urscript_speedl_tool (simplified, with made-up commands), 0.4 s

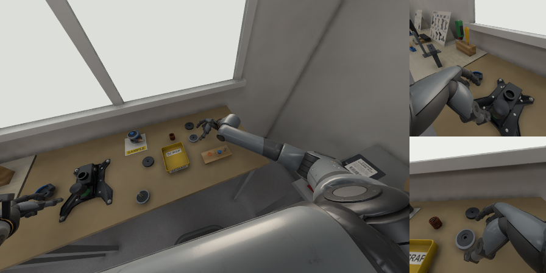R -26 606 519, -63 76 -16, -15 8 99, 51, tips 17 0 124, 28 92 125, 6 44 74, -13 40 67. L -569 529 131, 14 82 55, 99 -9 -12, 43, tips 17 -5 124, 27 -87 125, 6 -44 75, -13 -40 67. Base. Camera 663, 0 78 63, 100 0 0

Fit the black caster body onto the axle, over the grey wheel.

right: speedl(in_tool([0.000, 0.000, 0.000, 0.00, 0.00, 0.00]), a=5)
right: rq_move(118)
right: set_thumb([0.000, 0.000, 0.000])
right: set_index([0.000, 0.000, 0.000])
right: set_middle([0.000, 0.000, 0.000])
right: set_ring([0.000, 0.000, 0.000])
left: speedl(in_tool([-0.033, -0.200, -0.017, 0.42, 0.06, -0.59]), a=5)
left: rq_move(140)
left: set_thumb([0.000, 0.000, 0.000])
left: set_index([0.000, 0.000, 0.000])
left: set_middle([0.000, 0.000, 0.000])
left: set_ring([0.000, 0.000, 0.000])
set_base([0.000, 0.000, 0.000])
